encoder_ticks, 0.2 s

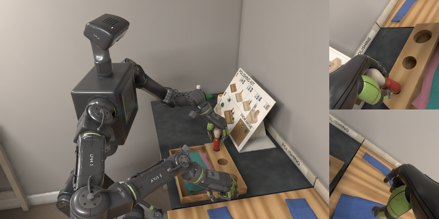R joints 53 75 -68 127 29 -52 63, 474 -284 144, 26 1 -97, 96 9 26, 41, tips 15 8 124, 15 85 125, 7 44 74, -10 40 66, -21 39 59. L joints 35 29 -44 118 27 -87 36, 466 93 101, 1 -1 -100, -95 31 -1, 22, tips 15 -27 124, 21 -65 125, 4 -63 126, -13 -59 121, -28 -60 109. Torso joints 438. Base. Camera 396 -945 880, -14 85 -51, 99 12 -7
2646,2905,1277,3488,2377,1453,2769,41,15,8,124,15,85,125,7,44,74,-10,40,66,-21,39,59,2450,2380,1551,3386,2357,1058,2456,22,15,-27,124,21,-65,125,4,-63,126,-13,-59,121,-28,-60,109,438,0,0,2048

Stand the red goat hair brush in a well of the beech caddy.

2646,2905,1277,3488,2377,1453,2769,41,14,8,124,15,85,125,7,44,73,-10,40,66,-21,39,59,2451,2381,1552,3387,2359,1057,2455,7,16,-42,120,20,-55,123,4,-58,124,-13,-59,121,-28,-60,109,438,0,0,2048
